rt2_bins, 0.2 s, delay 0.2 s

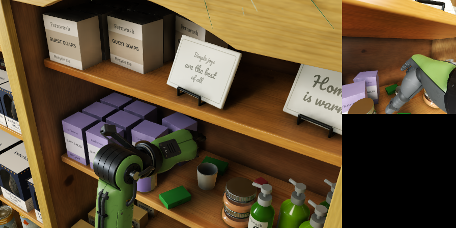R 691 -242 129, 67 24 -70, 65 -65 40, 71, tips 15 -12 123, 15 105 124, 6 44 75, -10 40 66. Camera 97 -580 617, 74 45 -50, 52 -85 0

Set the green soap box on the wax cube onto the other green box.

0 153 124 113 128 144 132 112 128 127 128 128 125 128 128 128 128 128 128 128
